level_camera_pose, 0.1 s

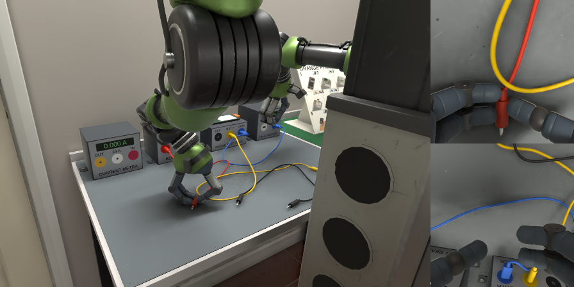R 187 279 857, -7 100 6, -65 0 -76, 26, tips 0 -22 130, 12 21 131, -12 21 130. L -41 393 580, 5 100 -1, 96 -5 -26, 5, tips 0 12 128, 12 -9 130, -12 -11 130. Base. Camera 392, 1 38 93, 100 -1 0
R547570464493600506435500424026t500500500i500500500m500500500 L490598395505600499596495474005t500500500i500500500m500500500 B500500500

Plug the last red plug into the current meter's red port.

L488596394505600499596495474000t500494497i500504498m500505497
